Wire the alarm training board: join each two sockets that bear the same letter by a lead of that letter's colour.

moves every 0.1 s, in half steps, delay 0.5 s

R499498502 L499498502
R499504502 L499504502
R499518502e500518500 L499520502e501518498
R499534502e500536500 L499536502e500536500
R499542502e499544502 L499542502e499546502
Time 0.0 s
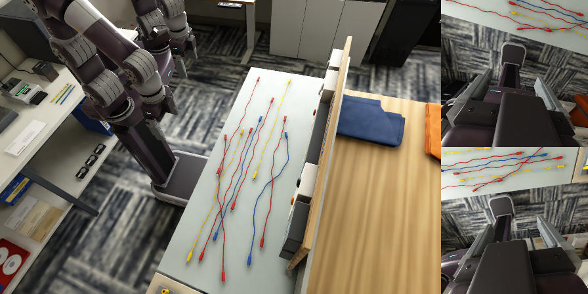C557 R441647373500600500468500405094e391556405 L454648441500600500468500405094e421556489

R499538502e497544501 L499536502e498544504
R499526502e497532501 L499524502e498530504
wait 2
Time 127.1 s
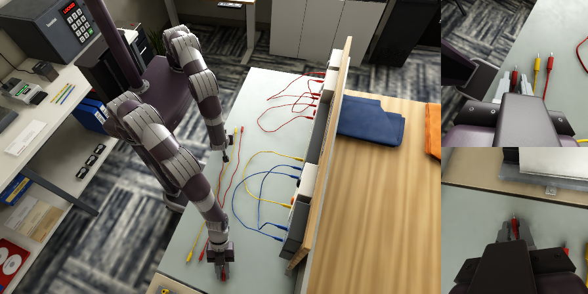C557 R474750273501576435400501500022e456643331 L479750430505576564600500492023e471639403

R497482510502500501500 L503472495
R501462516 L503450493500502500500
R510448529501494498500 L522438491500508500500
R520448550499488497500 L556440485500518500500
R532456567499484497500 L586446479502524501500
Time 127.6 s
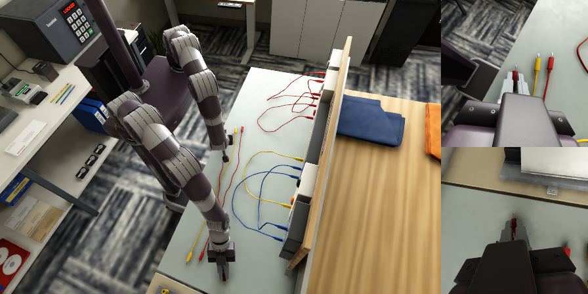C557 R475750273501576435400501500011e457643331 L479750430505576564600500492011e471639403

R540464577499480497500 L600454477503528499500
R544468584502476496500 L603456477501530498500
R545470586502476496500 L603458477501530498500
R546472589502476496500 L603456477499530497500
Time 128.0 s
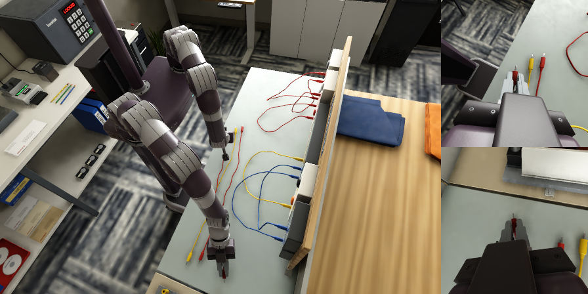C557 R476744276502577436400501498011e457636333 L481741427507577563599500489011e471630404

R547472592502474496500 L604456477499532497500
R547472592502474496500 L597460483501534498500
R545474591502474496500 L584468492501536498500
R545474591502474496500 L569476500501540498500
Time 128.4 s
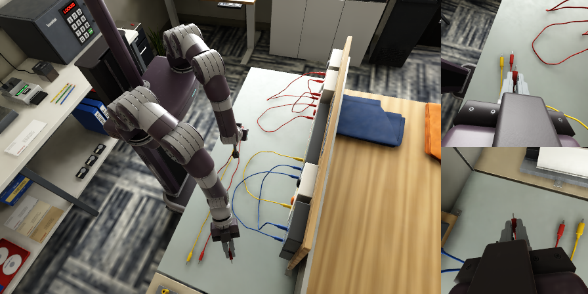C557 R483736292512576437401503484011e461626342 L501731423518577561596501471011e478623408

R545472591502474496500 L553482506498540499500
R547472592502474496500 L541488511498540499500
R546472593502474496500 L531492518500540500500
R547472592504474497500 L526496519501538498500
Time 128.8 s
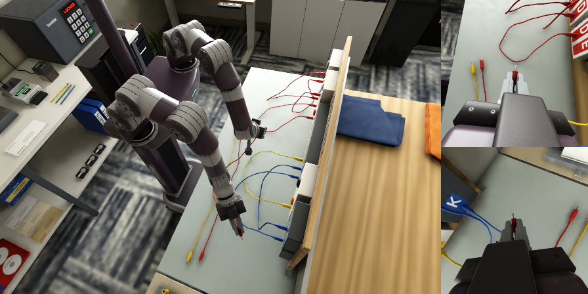C557 R493730310525576441406505467011e464619354 L522723418532577556587500450011e484619413

R547472592504474497500 L521498521501538498500
R547472592504474497500 L515498523500538500500
R547472592502474496500 L512500526500538500500
R547474592502474496500 L512500526500538500500
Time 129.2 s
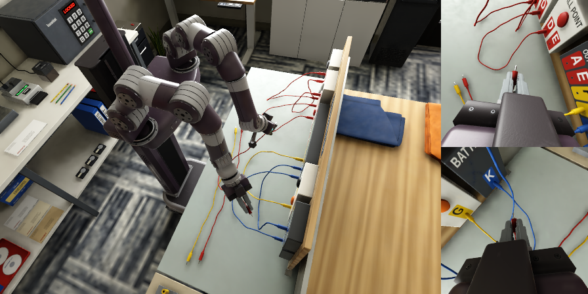C557 R502725329537576447414507450011e467614366 L535719419546577544569500428011e487614418

R546474593504474497500 L513502524500538500500
R548478593504476497500 L513504524500538500500
R552484590504476497500 L514506522498538499500
R556494587504476497500 L517508519498540499500
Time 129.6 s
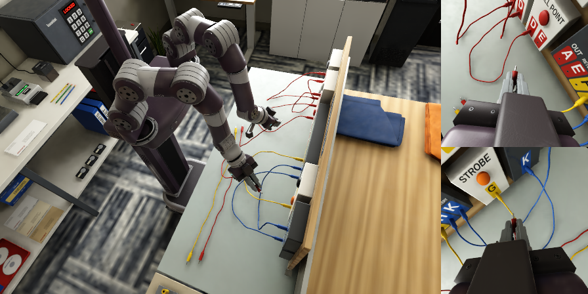C557 R512719348547576456424510436011e467609377 L539718423557577530546500411011e489610423

R561502585504476497500 L520510519500540500500
R563512580505478498500 L525516517500538500500
R565520576505480498500 L534522512500538500500
R566526570504482497500 L547532505500538500500
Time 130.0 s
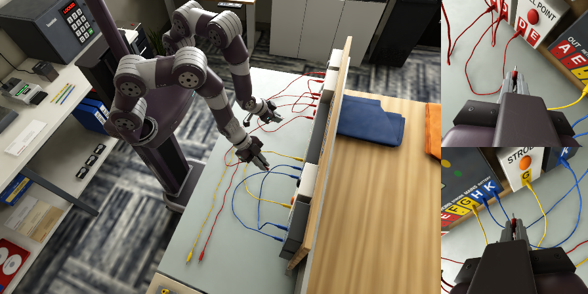C557 R522714367556576466437512423011e467605387 L542719428563577513520500402011e492609431

R567530564504484497500 L563542498500538500500
R566528548503486499500 L570544489498530499500
R560522527503490499500 L566534483499520497500
R548514510501494498500 L551518482501512498500
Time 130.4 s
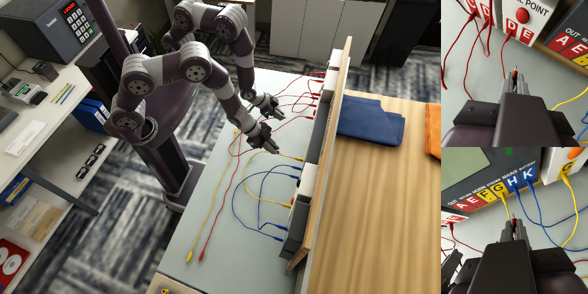C557 R534715385561576477450515415011e470609395 L547722432564577495492500400011e497611442

R532506498 L532506484
R519500494 L517500488
R510498494 L508498493
R506498496 L506496496
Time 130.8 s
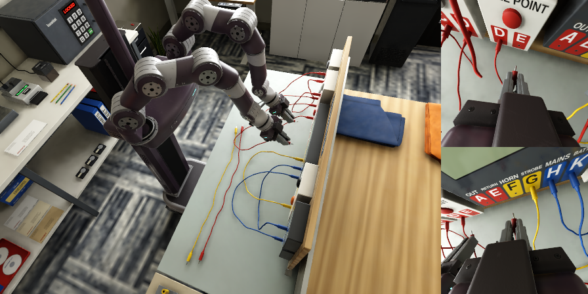C557 R548721398564576486460517410011e476618400 L559731432560577479467500406011e506620450

R504498497 L504498497
hold
hold
hold
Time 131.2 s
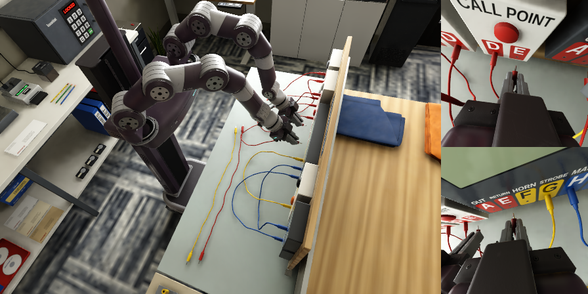C557 R557723398564576488463517409011e479623399 L568734430559577476462500407011e509626451

R498498499
hold
hold
hold
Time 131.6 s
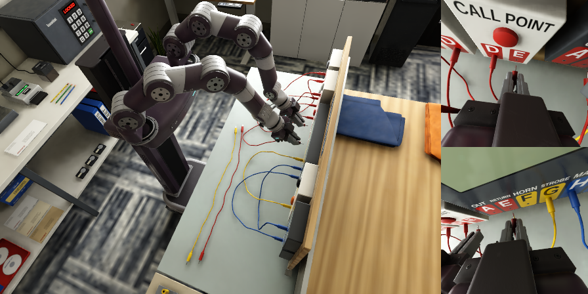C557 R558723398564575488463517409011e480624399 L569734429559577476462500407011e510626451

hold
R496498498
R495498496 L497496496
R495498496 L496496494
hold
R496498498
hold
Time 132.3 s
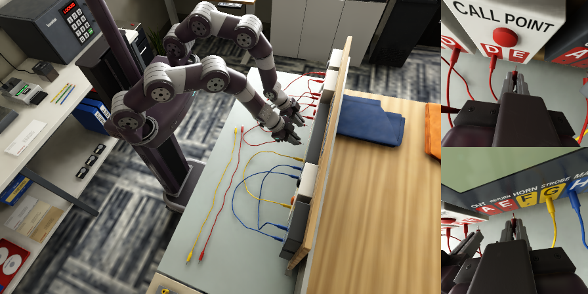C557 R558723398565575488463517409011e480624399 L569734429559577476462500407011e510626451

hold
R501498503 L502500501
R506500505 L507502503
R511502505 L511500501
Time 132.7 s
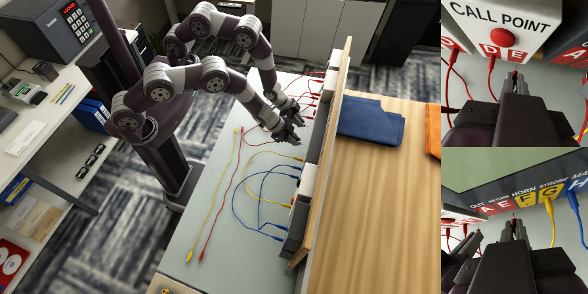C557 R558723397565575488463517409011e480624399 L569734428559577476462500407011e509626450

R514500503 L512498497
R512500497 L513498495
R512498493 L514498494
R512498493 L512498493
R512496493 L512496493
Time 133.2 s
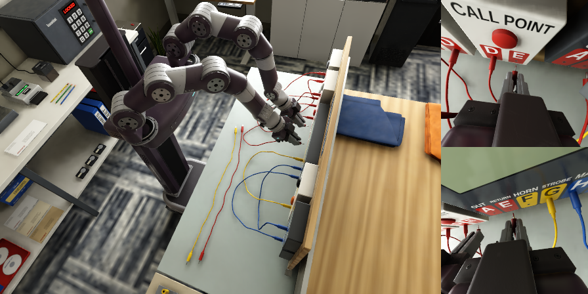C557 R559723398565575488463517409011e480625399 L570734429559577476462500407011e510627451

R515496492 L511498496
L509498495
hold
hold
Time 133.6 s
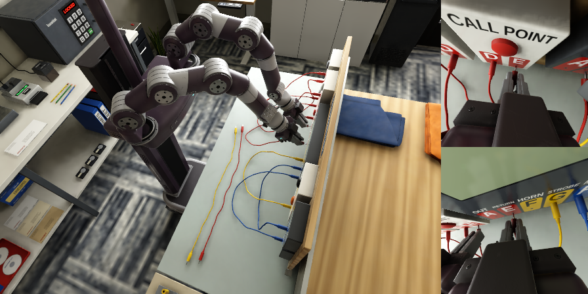C557 R562724398564576488463517409011e482626399 L573734428559577476462500407011e511628451

hold
R512502495 L513498495
R520502490 L523498489
R528502487 L531498486
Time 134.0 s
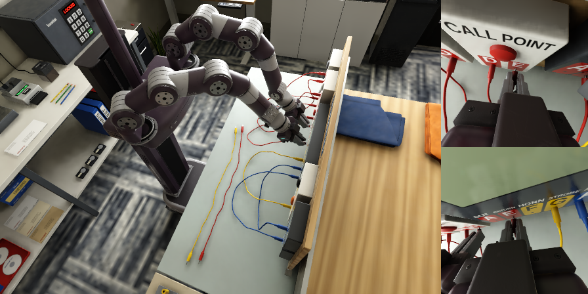C557 R563723397565575488463517409011e482627398 L574734427559577476462500407011e511629451

R532502484 L536498486
R535500484 L536496486
hold
R526502488 L528498489
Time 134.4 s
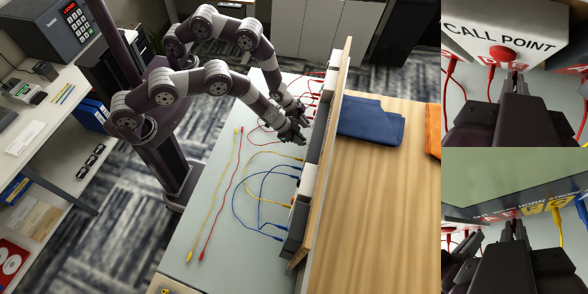C557 R564723397564576488463517409011e483628398 L575735427559577476462500407011e511629451

R524504487 L528500489
R520504490 L522500491
R515502492 L517498493
R509500495 L509498495
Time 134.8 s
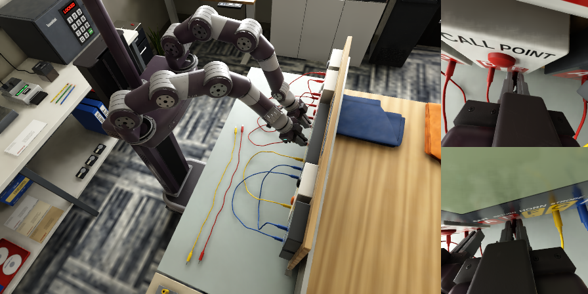C557 R565723397563577489464518409011e484629397 L576735427557579476462500407011e512630450

R502500496 L503498499
R498500499 L500496500
R496500500 L497496501
hold
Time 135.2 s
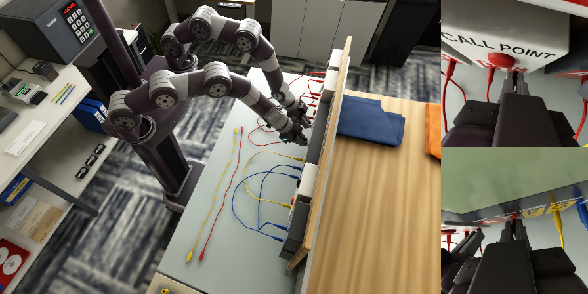C557 R565723397564576489463518409011e484629397 L576735427558578476462500407011e512631450

hold
R496500500500500500510
R496500498500500500509
hold
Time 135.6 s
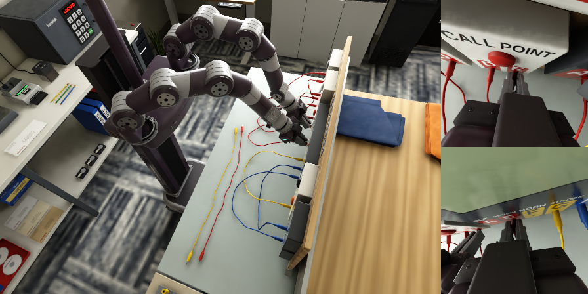C557 R565723397564576489463518409011e483628397 L576734427559577476462500407011e512629450

hold
R496496500
R493496501
R490498502
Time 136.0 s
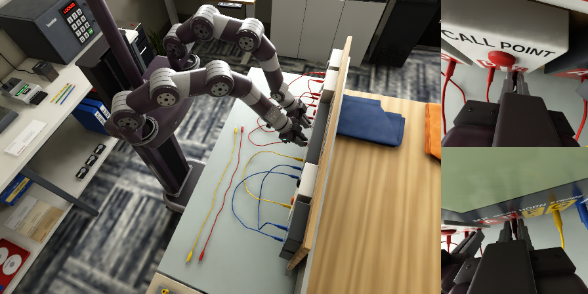C557 R565724397564576489463518409021e483628398 L576735427559577476462500407011e511629450

R489498504
R488498503
R490498502
hold
hold
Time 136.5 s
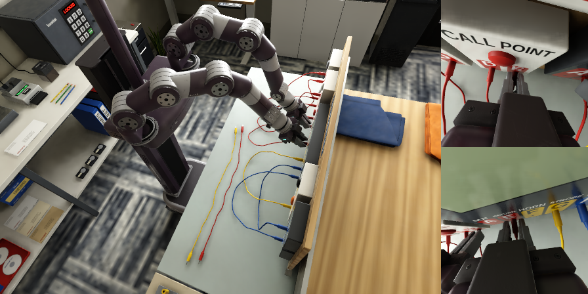C557 R565724397564576488463517409020e483628398 L576735427559577476462500407011e511629451

R496498500500500500480
hold
hold
hold
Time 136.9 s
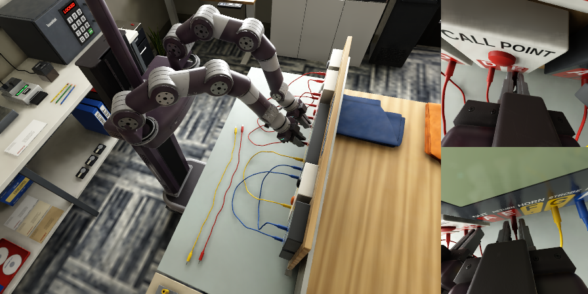C557 R563724397564576488463517409020e482627398 L576735427559577476462500407011e511629451

hold
hold
R498498499
R506496496 L497496501
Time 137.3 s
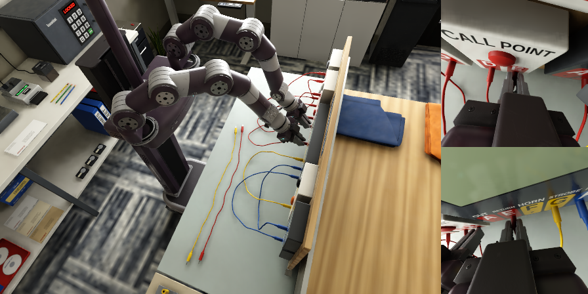C557 R563724397564576488463517409011e482627398 L576735427559577476462500407011e511629451

R512496493 L500496500
R520496490 L503496499
R524496487 L504496497
R524494487
hold
R520494490
R520498490
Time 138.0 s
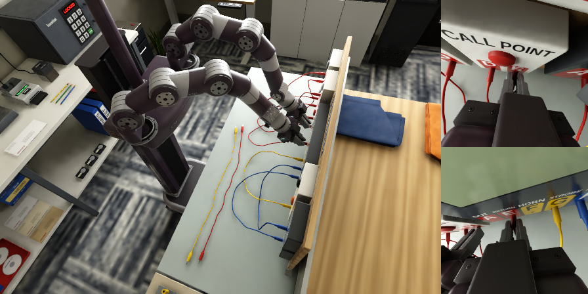C557 R563724397563577489463517409011e483627398 L576734427559577476462500407011e511629450

R515498492 L503498499
R510496494
R504496495 L500498500
R499496497 L497498501
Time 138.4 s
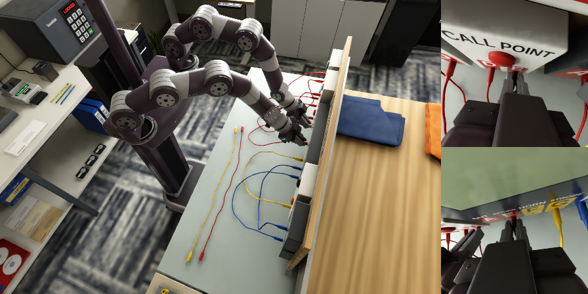C557 R564724397563577490463517409011e484628397 L576734427559577476462500407011e511630450

R496496500
L497498501
R494496499
hold
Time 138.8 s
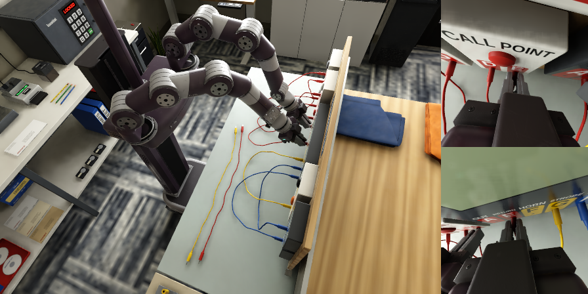C557 R564724397563577489463517409011e483628397 L576734427559577476462500407011e511629450

hold
R494496499498500499512 L497498501498500499512
hold
hold
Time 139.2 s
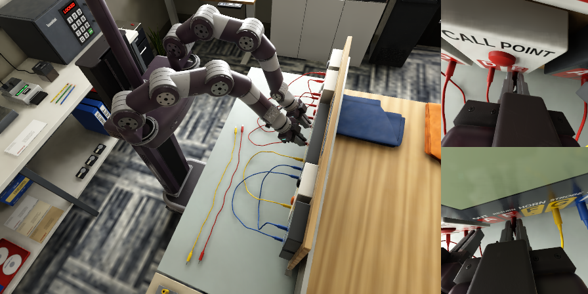C557 R564724397564576489463517409011e483627398 L576734427559577476462500407011e511629450

hold
L496498500
R491492500 L490490502
R483482503 L484482506
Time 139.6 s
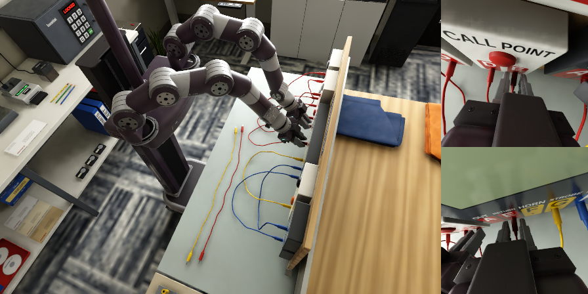C557 R564724397564576488463517409023e483627398 L576734427559576475462499408023e511629451

R469466505 L471468510502498501500
R453456501500502500500 L455454514500496500500
R430460484497510501500 L431452518500488500500
R411472463497518501500 L411458523500478500500
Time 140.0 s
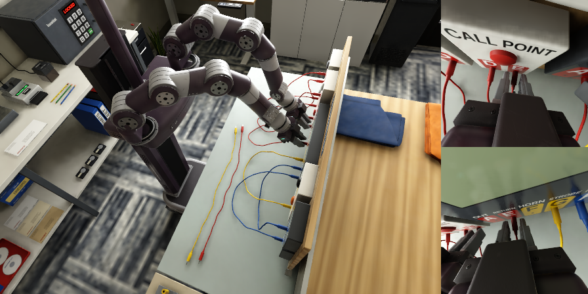C557 R564723397564576488463517409023e483627398 L576734427559576475462499408023e511629451

R400482449497522501500 L397466523500470500500
R397488441496524503500 L396472523502466501500
R397490437496526503500 L406480519502462501500
R400492436496526503500 L419488516502462501500
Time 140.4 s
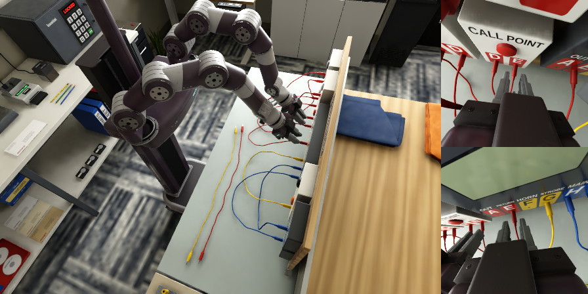C557 R557717398564575487462517409023e479619399 L569727430560576476464499407023e508621452

R404496431496530503500 L430494511502460501500
R407502426496534503500 L438498508500460500500
R411506417496536505500 L445502504500460500500
R418510413496538505500e495498482 L450504502502460501500e478504445
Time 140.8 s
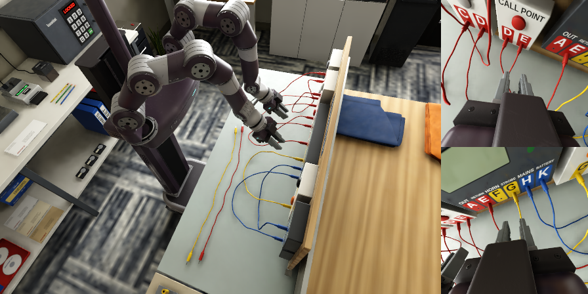C557 R536713387561576476448514416023e472609398 L548720435564577490486499401023e499610447

R424512410496540505500e503508466 L453506500502460501500e490502466
R427514411496540503500 L456508499500462500500
R427516411496540503500 L458510500500462500500
R428514414496540505500 L460508500500460500500
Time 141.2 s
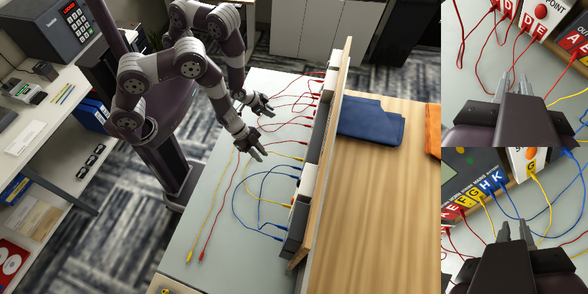C557 R517713373553576462431512429023e467604394 L534719437564577509514499401023e490607438

R428514414497542505500 L460508500500460500500
R427516413498542504500 L461508499500460500500
R427514413498540504500 L461510499500462500500
R428514416497540505500 L461510499502462501500
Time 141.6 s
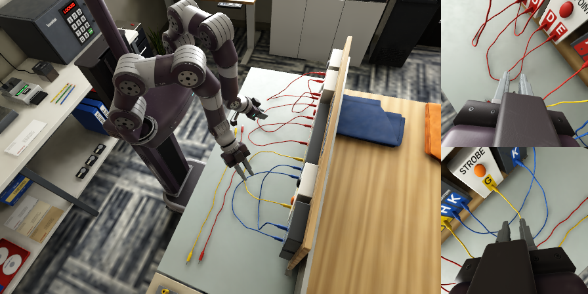C557 R501716354538577448414509450023e467605386 L525721437559577526542500409023e485608428

R428514416497540505500 L462508501500460500500
R428514416498540504500 L462508501499460502500
R427514418498540504500 L462510500499462502500
R428514418498540504500 L461512499500462500500
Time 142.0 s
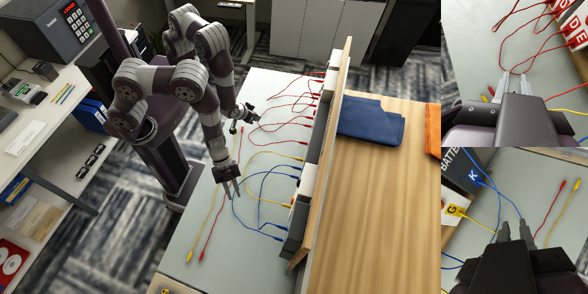C557 R487720336520577439403506476023e467607375 L517723436549577542566499425023e481611421

R428516418500540504500 L460514500500462500500
R431520422500538504500 L462518501499462502500
R446528438500530504500 L469524505499468502500
R462534455499520502500 L477530507500474500500
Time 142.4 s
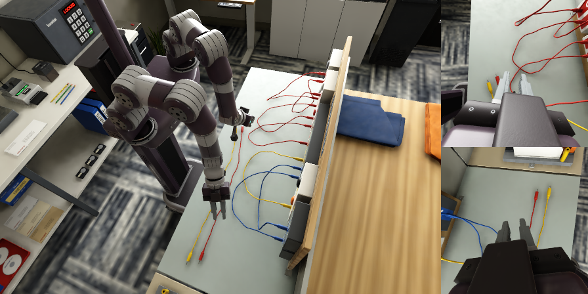C557 R472723318500577436400503504023e465611361 L509725435534577554585500447023e480613416

R478532476 L487528509500484500500
R489524490 L495524511
R495514497 L498516508
R498506499 L499510506
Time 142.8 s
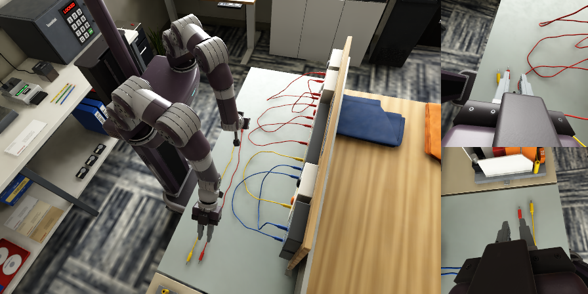C557 R459728300481577439405500531023e460615346 L501729435518577562596500472023e480617413

R497504501500502500500
R497502501 L499502502
hold
hold
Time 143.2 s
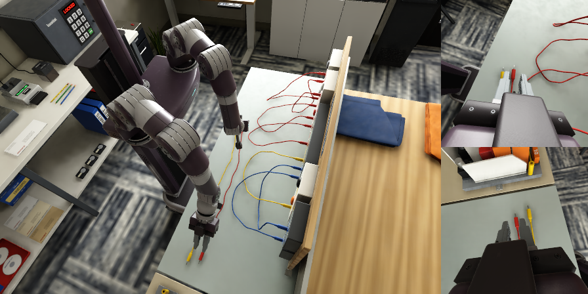C557 R455734295476577440407500537023e459622340 L499734436512576563598500481023e482623412

R498498504
hold
hold
hold
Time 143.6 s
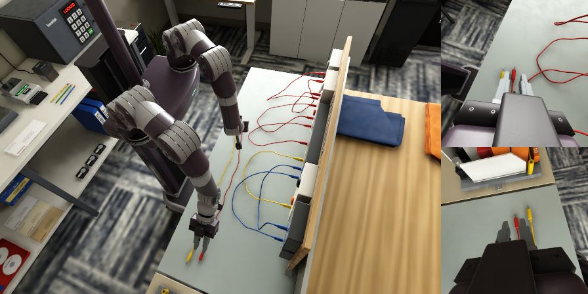C557 R455735295476577441407500537023e459624339 L499736436512576563598500481023e482625412

hold
L500500504
R502498505 L502500505
hold
L500498504
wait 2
R497504501 L498506504
R496512500 L501514507500498500500
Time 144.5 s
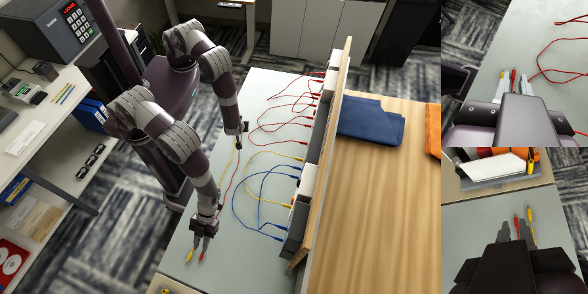C557 R455735295476577441407500537023e459624339 L499736436512576563598500481023e483625412

R495526497500498500500 L501528512
R494538495 L502538514498496499500
R495544493498498499500 L503544517498496499500
R495542493498498499500 L504544515
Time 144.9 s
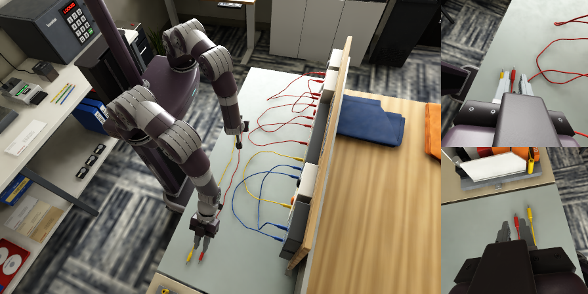C557 R455735295476577441407500537023e459624340 L499736437512577563598500481023e483625413

R495532496 L501534512500498500500
R496520498 L498520508
R497510501 L497512505
R499508502 L498510504
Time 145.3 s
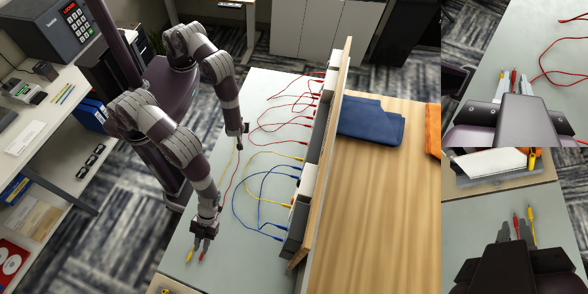C557 R454741294476577441407500537023e459629338 L499741438511576563598500483023e484630413

R499506502 L499508502
R499504502 L499506502
R498502504
hold
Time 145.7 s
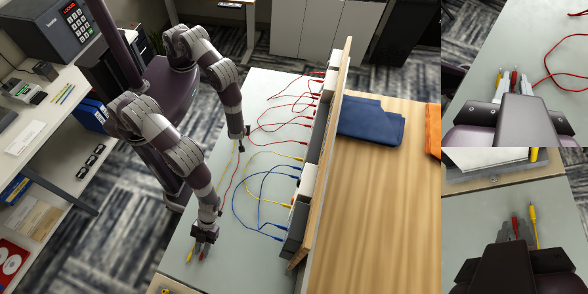C557 R453749292477576440407500536023e459637336 L500749440510576564599500485023e486637413

hold
R498502504502500501477 L501506503498500499477
hold
hold
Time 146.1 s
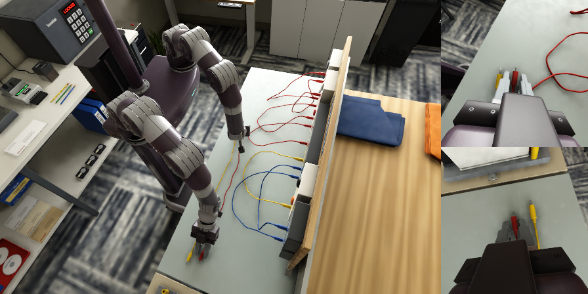C557 R453750292477576440407500536023e459639336 L500750441510576564599500484023e486639413

hold
R498498504 L504500500
R499490506 L503492499
R502472510500500500500 L501474498498502499500
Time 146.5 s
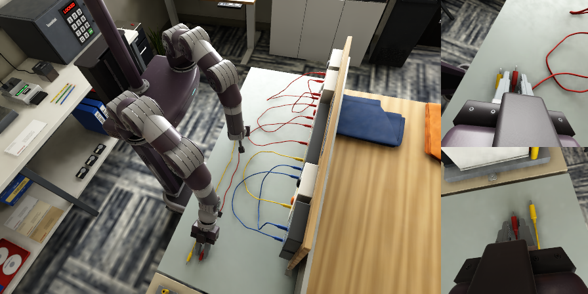C557 R454750292477576440407500536011e459639336 L500750441510576564599500485016e486639413

R506450516499498497500 L498452495500504500500
R517442533499490497500 L504438495500512500500
R537448556499480497500 L516434499500524500500
R555456574499472497500 L529438501502532501500
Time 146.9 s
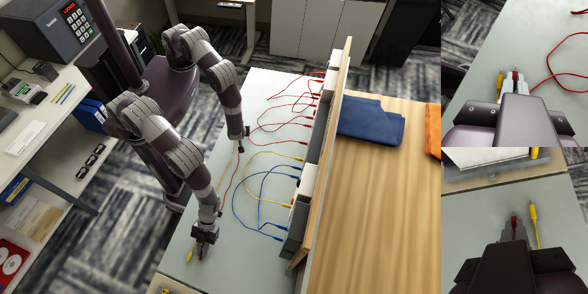C557 R453750292477576440407500536011e459639336 L500750440510576564599500485011e486639413

R564466584499468497500 L535446501503536499500
R564470587499466497500 L535452501501536498500
R564472589500466496500 L532454502500536500500
R565472590500466496500 L532454502500536500500
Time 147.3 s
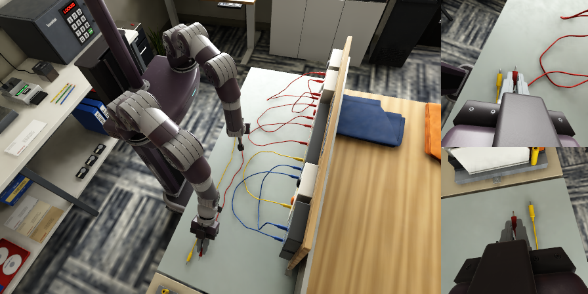C557 R456742296480577439406501533011e459630339 L501742439513577562598500480011e485630413

R565472590502464496500 L532454502501538498500
R568472589502464496500 L532454502501538498500
R565472590502464496500 L532454502500536500500
R565472590500466496500 L532454502500536500500
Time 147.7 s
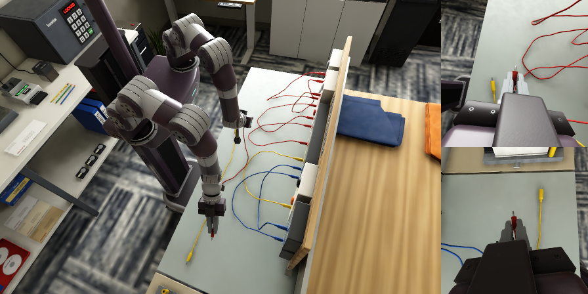C557 R468734313495576436401503512011e466622354 L507730439528577558590500456011e483619416

R567472591502464496500 L533452501501536498500
R569472591502464496500 L533454501501536498500
R566474592502464496500 L531454500500536500500
R566474592502464496500 L530454501500536500500
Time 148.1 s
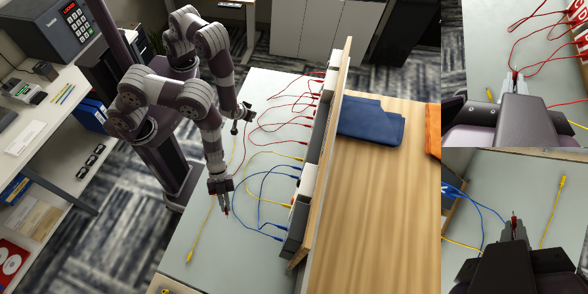C557 R482728332513576437401506486011e469616370 L514720439543577548574500433011e481609421

R568472593504464497500 L530452501501536498500
R568472593504464495500 L531454500501538498500
R568472593504464495500 L532454498500538500500
R569474591504464497500 L534456499498536499500
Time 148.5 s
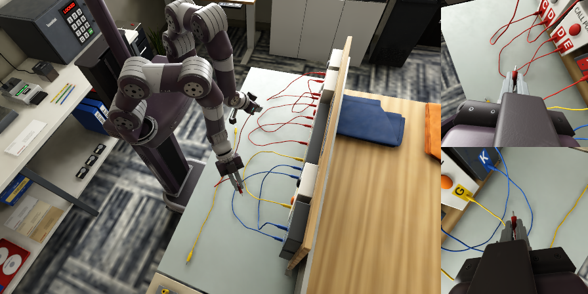C557 R496723350530576443408508462011e470611385 L522711439554577535554500416011e481599429

R572478590504464497500 L535458497498536499500
R575490588504466497500 L540464495500536500500
R580502583504470497500 L546470493501536498500
R585514577504472497500 L557480488501536498500
